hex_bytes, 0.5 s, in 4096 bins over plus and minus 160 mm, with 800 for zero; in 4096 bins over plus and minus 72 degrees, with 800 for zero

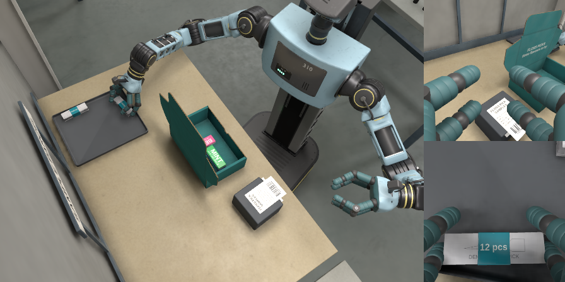R -291 1104 759, -45 79 -42, -68 0 74, 56, tips 19 -37 131, 19 35 131, -19 51 131, -19 -52 131. L 355 817 314, -96 24 13, 12 -8 99, 24, tips 19 20 131, 19 -20 131, -19 -20 131, -19 20 131. Base. Camera 1133, 4 87 48, 100 -5 0

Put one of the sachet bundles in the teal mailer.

8CD7835D78538947895D280079480080088F80180082F7F18007F87EF800800800800800800C90800800800800800800800800800800800800800800800
